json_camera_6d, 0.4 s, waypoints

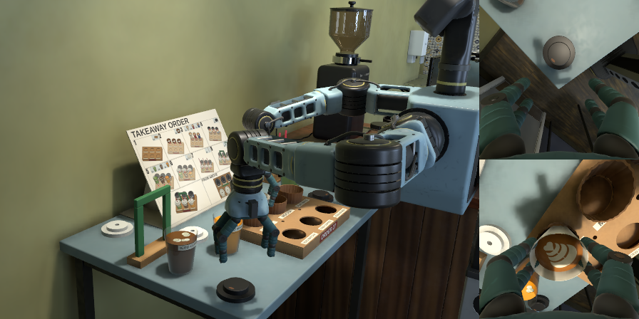R 44 112 1367, -3 96 29, 99 -1 12, 62, tips 19 -39 131, 19 39 131, -19 39 131, -19 -40 131. L 11 186 1022, -3 95 30, 95 -6 29, 85, tips 19 51 131, 19 -50 131, -19 -51 131, -19 50 131. Base. Camera 612, 4 -95 -30
{"right": {"position": [0.044, 0.112, 1.367], "rotation": [-0.121, -0.289, 0.950, 0.992, -0.009, 0.123], "gripper": 0.062, "thumb": [0.019, -0.039, 0.131], "index": [0.019, 0.039, 0.131], "middle": [-0.019, 0.039, 0.131], "ring": [-0.019, -0.040, 0.131]}, "left": {"position": [0.011, 0.186, 1.022], "rotation": [-0.297, -0.296, 0.908, 0.954, -0.059, 0.292], "gripper": 0.085, "thumb": [0.019, 0.051, 0.131], "index": [0.019, -0.050, 0.131], "middle": [-0.019, -0.051, 0.131], "ring": [-0.019, 0.050, 0.131]}, "base": [0.000, 0.000, 0.000]}

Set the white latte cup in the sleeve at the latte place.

{"right": {"position": [0.044, 0.118, 1.368], "rotation": [-0.131, -0.291, 0.948, 0.991, -0.009, 0.134], "gripper": 0.047, "thumb": [0.019, -0.038, 0.131], "index": [0.019, 0.038, 0.131], "middle": [-0.019, 0.038, 0.131], "ring": [-0.019, -0.039, 0.131]}, "left": {"position": [0.011, 0.186, 1.023], "rotation": [-0.288, -0.297, 0.910, 0.957, -0.055, 0.285], "gripper": 0.085, "thumb": [0.019, 0.051, 0.131], "index": [0.019, -0.051, 0.131], "middle": [-0.019, -0.052, 0.131], "ring": [-0.019, 0.052, 0.131]}, "base": [0.001, 0.000, 0.000]}
